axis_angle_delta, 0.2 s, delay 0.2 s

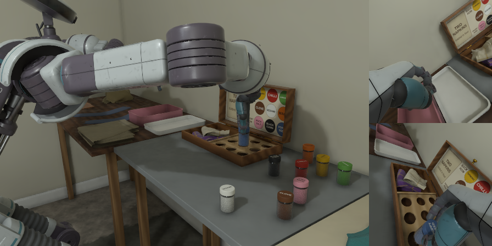R 713 -350 138, 1 1 -100, 70 72 2, 33, tips 22 32 153, 30 85 154, 5 86 154. L 646 277 207, 8 -1 -100, -98 17 -8, 0, tips 44 -96 117, 41 -136 150, 8 -50 80. Base. Camera -131 -1148 497, 56 78 -28, 81 -59 -4

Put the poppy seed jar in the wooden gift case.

right position: 0.0 0.4 -3.1; rotation: 0.00 0.00 1.00 1.0; gripper: 1.8; thumb: 0.3 2.1 -0.6; index: -0.1 -1.4 -0.4; middle: 0.0 -0.7 -0.2
left position: 0.0 0.0 0.0; thumb: 0.0 0.0 0.0; index: 0.0 0.1 0.0; middle: 0.0 0.0 0.0
base: 0.0 0.0 0.0
